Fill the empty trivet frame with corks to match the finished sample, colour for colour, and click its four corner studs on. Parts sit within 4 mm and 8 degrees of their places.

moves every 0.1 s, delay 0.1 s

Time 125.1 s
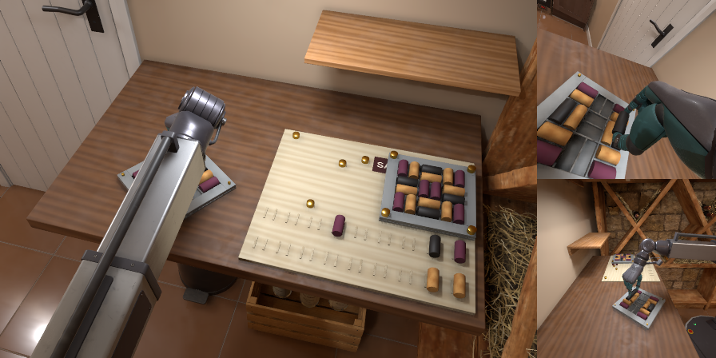C548 R450694446501600500445500583019t515518622i515572623m507532569r492529564l483531556e463646400

R475510511500493501500
R487510506500495500500
R495507503500497500500
hold
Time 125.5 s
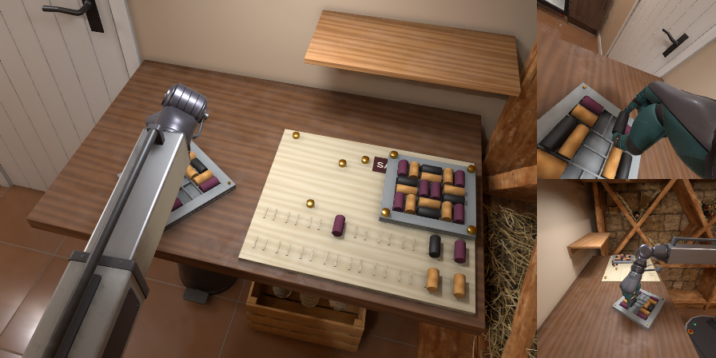C548 R440698450501600500437501578019t515518622i515572623m507532569r492529564l483531556e455649407

hold
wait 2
R501500500
R502500500
hold
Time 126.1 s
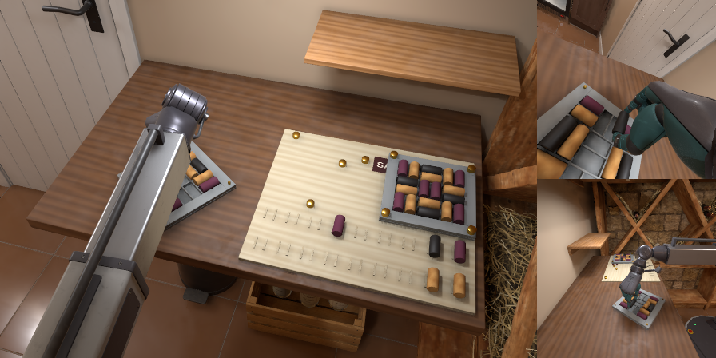C548 R441698450500600500437500577019t515518622i515572623m507532569r492529564l483531556e455650407

R501500500
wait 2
R501506500
R501513500
R501515500
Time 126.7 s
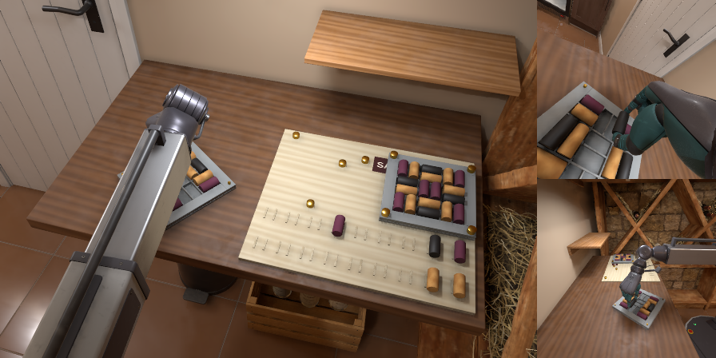C548 R441699450500600500437500578019t515518622i515572623m507532569r492529564l483531556e456651407

R501513500
R500510500
R500506501
hold
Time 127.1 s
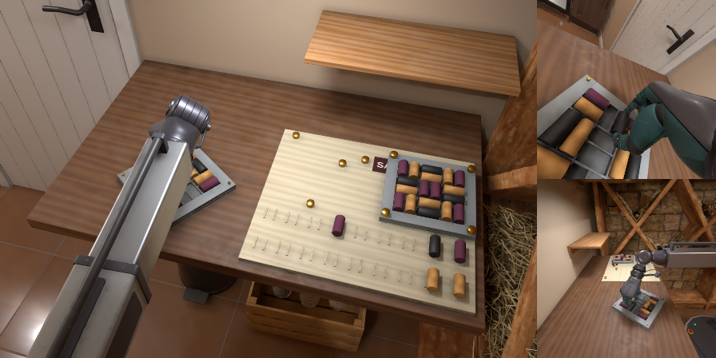C548 R441705450500600500437500578019t515518622i515572623m507532569r492529564l483531556e456655407

hold
R500500500
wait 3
R501501500t500506499i501494500r500500499
Rt500499500i500499500r500499500l500500499
Ri500501500r499500500l499500500
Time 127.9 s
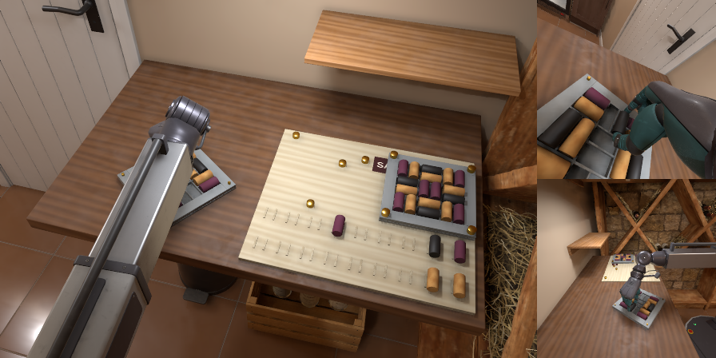C548 R441705450500600500437500577019t515518622i515572623m507532569r492529564l483531556e456656407

Rt500499500r500501500l500500501
Ri500501500r500501500l500500501
Rt500499500i500501500l501500500
Rt500495500i500505500m500500501l501500501
R500499500t500492500i500510500m500500503r500500503l500499505
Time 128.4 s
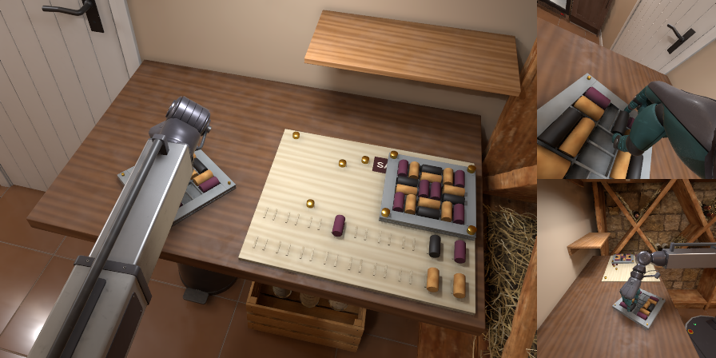C548 R441706450500600500437500577023t515516622i515575623m507532569r492529564l483531556e456656407

R500490500i500511500m500501511r500499507l500500510
R503480499500501500500m499503513r499501510l500500507
R515477493500504500500m499503512l500502509
R528480485501507500500m499503508r499502505
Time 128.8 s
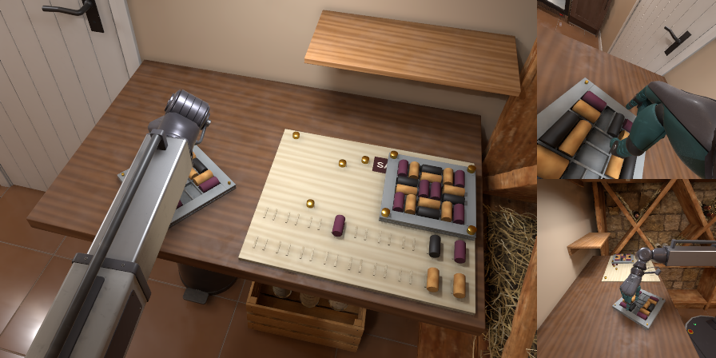C548 R442700450500600500438500578037t515508622i515586623m507534581r492529573l483530564e456652406

R539487478501508501500i500501500m500501503r500501503l500501505
R545495474501508501500m500501502r500501502
R548499473501509500500l500501502
R548500473501509500500l500501502
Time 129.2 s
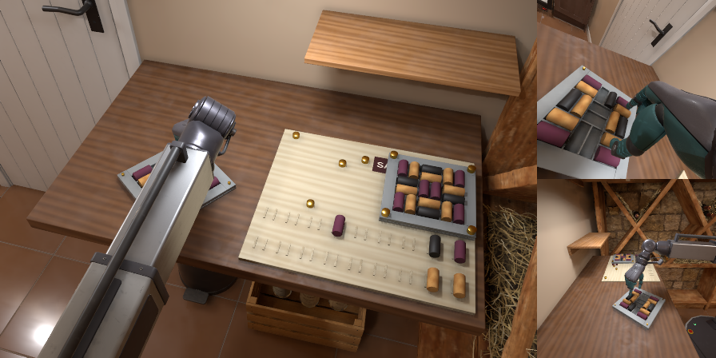C548 R456696441499600502446498584038t515508622i515587623m506536585r492531577l482531569e467648396

R549500474501509500500
R548500475501509500500
R548500474500509500500
R547500473500508499500
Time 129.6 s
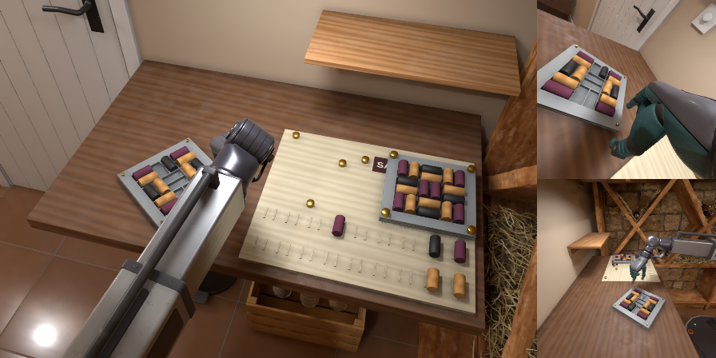C548 R477695430499600504458496591039t515508622i515587623m506536586r491532578l482532570e482648382

R547500474501508499500
R548500474501509500500
R547500474500509500500
R547500473500509500500
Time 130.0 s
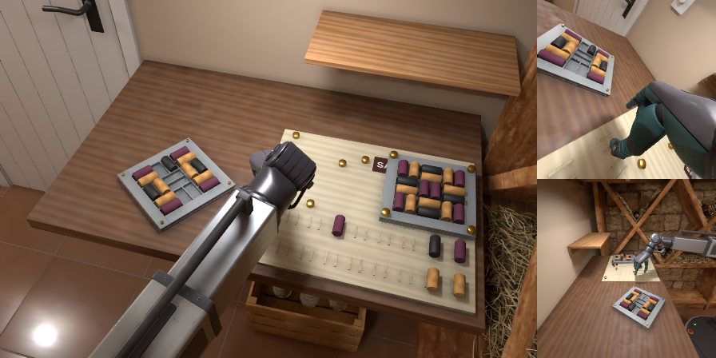C548 R500695417499600506472494596039t515508622i515587623m506536586r491532578l482532570e496649370

R547500474501509500500
R547501474501509499500
R547501474501508499500
R548500474501508500500
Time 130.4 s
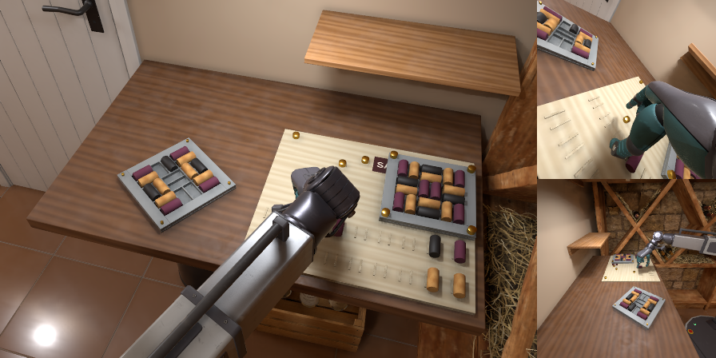C548 R520695405500600507484493599039t515508622i515587623m506536586r491532578l482532570e510649358

R548500474500509500500
R547500474500509500500
R547500474501509499500
R547500474501509499500
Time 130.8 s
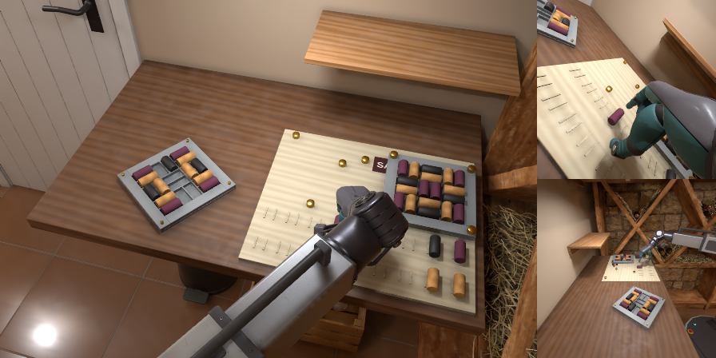C548 R541695394500600509497491600039t515508622i515587623m506536586r491532578l482532570e524650347

R547500474501509500500
R547500474501509500500
R547500474500509500500
R547501474500509500500
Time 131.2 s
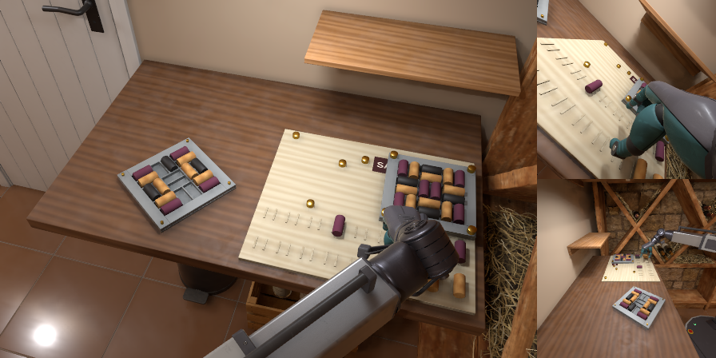C548 R558695384501599511508489599039t515508622i515587623m506536586r491532578l482532570e538650337

R542503477501509499500
R535504481501508499500
R524505487500507499500
R514506492500505500500
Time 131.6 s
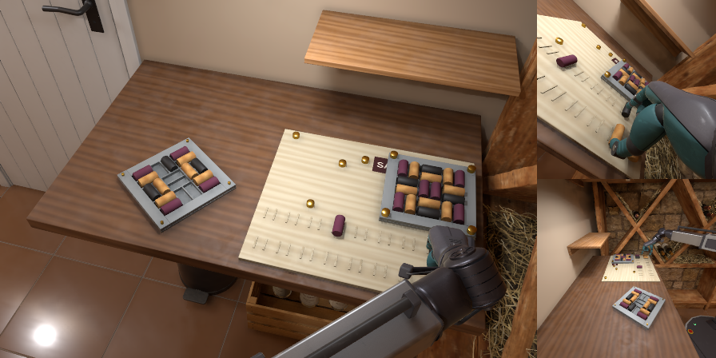C548 R577696373502599512521488597039t515508622i515587623m506536586r491532578l482532570e551651328

R506505497
R502502500500501499500
hold
hold
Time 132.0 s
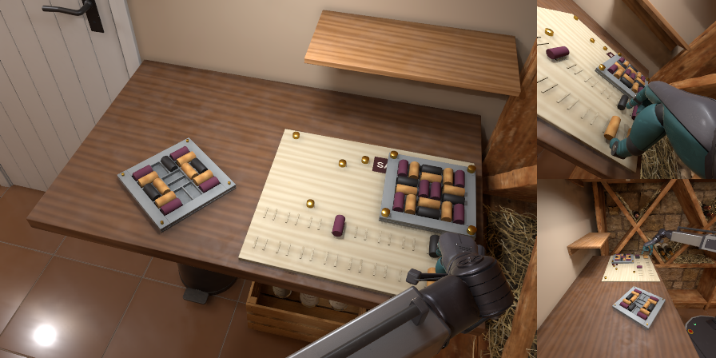C548 R581698371503599512526488596039t515508622i515587623m506536586r491532578l482532570e554653326

hold
hold
R498500502
hold
hold
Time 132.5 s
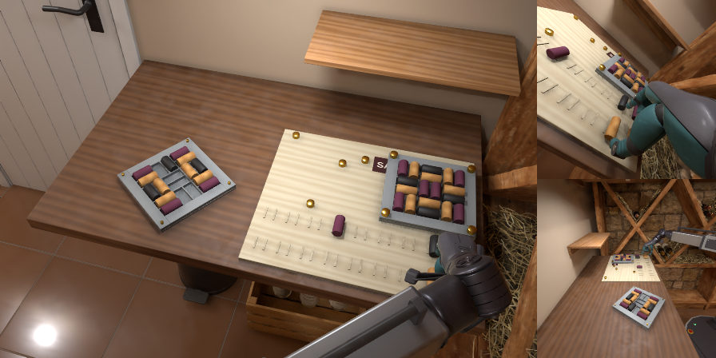C548 R581698371504599512526488596039t515508622i515587623m506536586r491532578l482532570e553653326

R499500501
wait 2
R500507501t500503500i500496500
R500515502t500506500i500492500
R500516502t500509500i500489500
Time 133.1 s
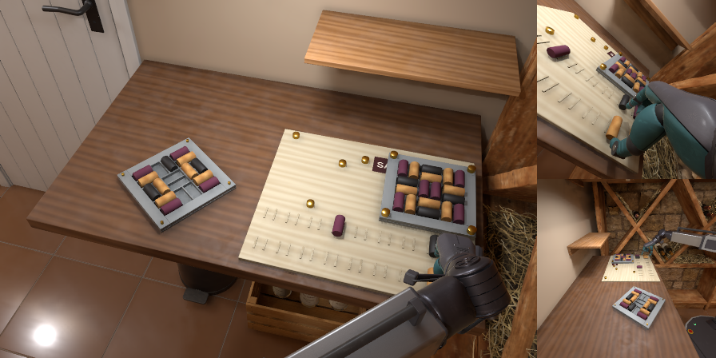C548 R581700371504599512525488596036t515509622i515585623m506536586r491532578l482532570e553654327

R500512501t500509500i500489500m500500501
R500508501i500489500
R499505501t500505500i500489500
Rt500495500i500501500
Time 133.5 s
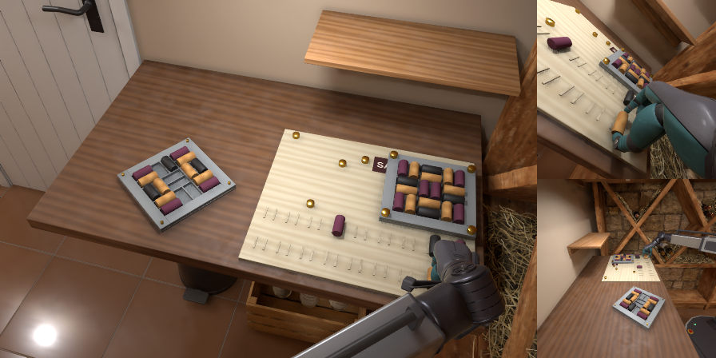C548 R581705372503599512526488596023t515517622i515574623m506536587r491532578l482532570e553659327

Rt501501499i501497500m500500498r500499498l500500499
Rt501507498i501493499m500498496r500499496l501499497
R500499501t501509498i501490498m500498496l501499496
R500489501t501509498i501489498m500498496r500499496l502499496
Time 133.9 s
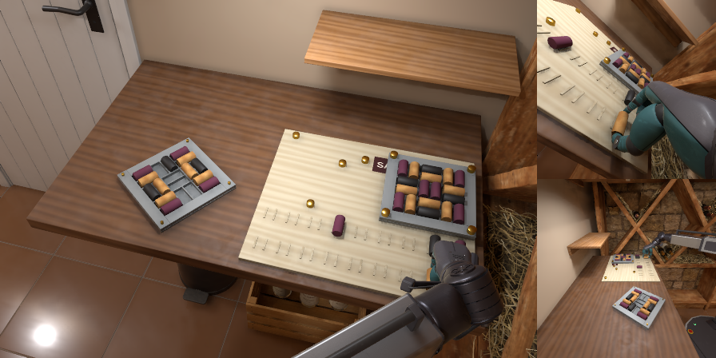C548 R581706372504599512526488596023t515516622i515572623m506536585r492531577l482532569e553659327

R497479502t500513498i501486498m500498496r500499496l502500496
R487473507499497500500m500498496r500499496l501500496
R474473514499493500500m500499496r500499496l501499496
R462481521499491500500t501513498m500499496r500499496l500499496
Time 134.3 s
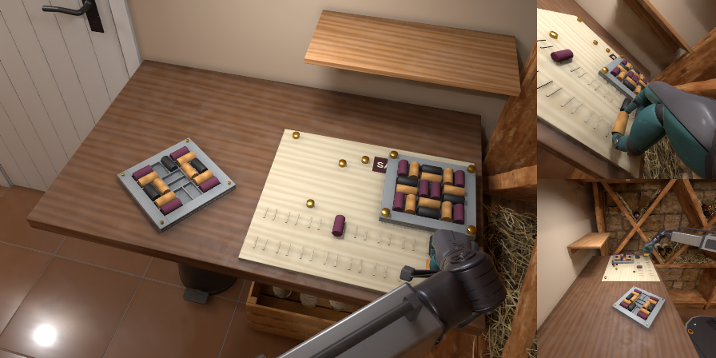C548 R577697373503599511523488597020t515516622i515570623m506533580r492530572l484531563e552653328

R453490526499491500500m500499496r500499496
R450497527499491500500t501514498m500499496r500499496l500500498
R449499527499491500500m500499496r500499496l500501498
R449500527499491500500
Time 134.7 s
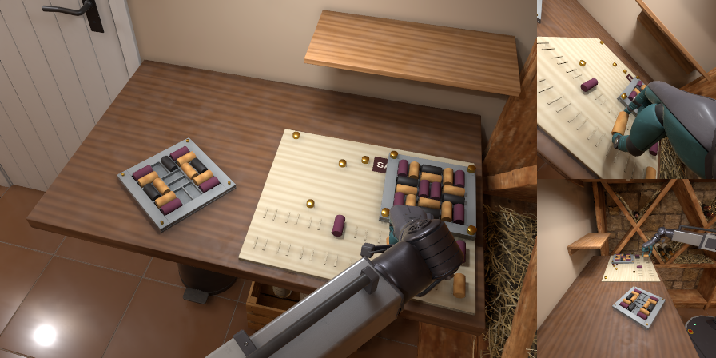C548 R558693383503599510510490599020t515516622i515570623m507532575r492529568l483530559e539648336

R449500527499491501500m500500497r500500496l500501499
R450500526499491501500
R450500527499491500500
R450500527499492500500m500501498r500501498
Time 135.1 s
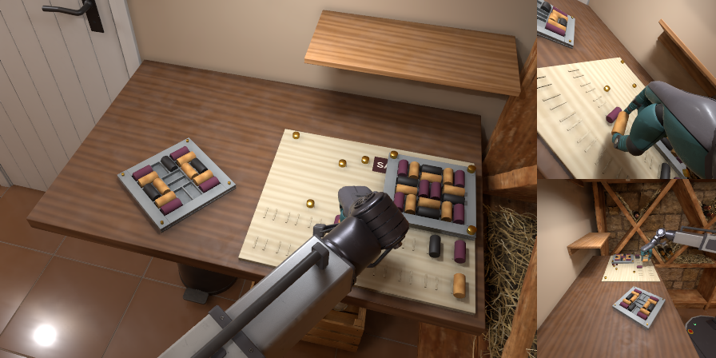C548 R536693395501600508496492600020t515516622i515570623m507532572r492528565l483531557e523647345

R450500527499492500500
R450500526499491500500
R451501526499491501500
R450501527499491501500
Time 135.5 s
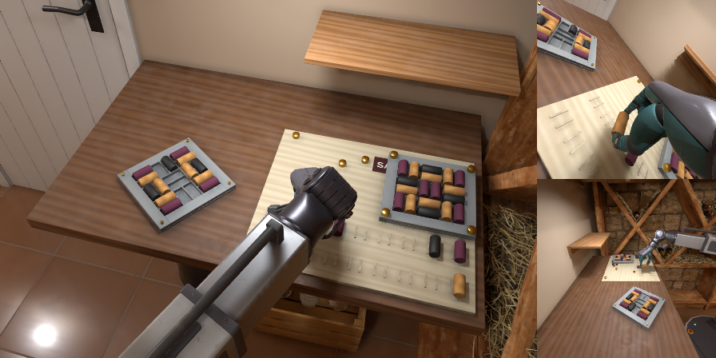C548 R515693406501600507484494598020t515516622i515570623m507533570r492529564l483531557e508647355

R450500527499491500500
R450500526499491500500
R451500526499491501500
R450500526499491501500
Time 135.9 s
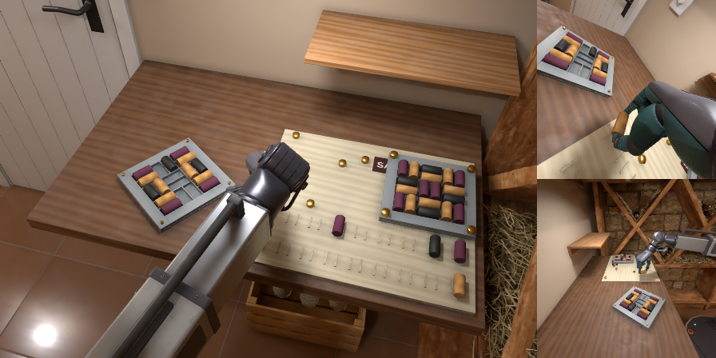C548 R493693417501600505471496596020t515516622i515570623m507533570r492529564l483531557e493647367

R450500526499491500500
R450501526499491500500
R451501526499492500500
R451500527499492501500
